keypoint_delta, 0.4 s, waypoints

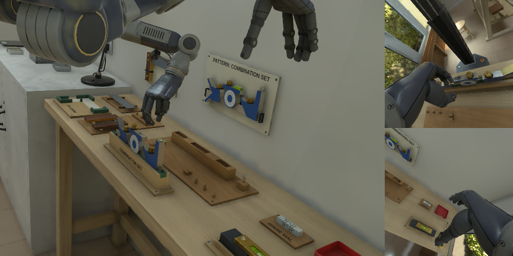R 151 92 680, 0 100 0, 83 0 56, 96, tips 15 -12 123, 21 106 124, 4 106 125, -13 107 122, -28 104 102. L -67 380 1073, -1 100 0, 56 0 83, 24, tips 15 -27 124, 23 -66 125, 6 -67 125, -10 -40 65, -22 -39 59. Base. Camera 534, 4 34 94, 99 -12 0

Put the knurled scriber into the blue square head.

R500500500500500499500500499 L582495475474500511530499487t500500500i500500500m500500500r500500501l500501499 B500500500
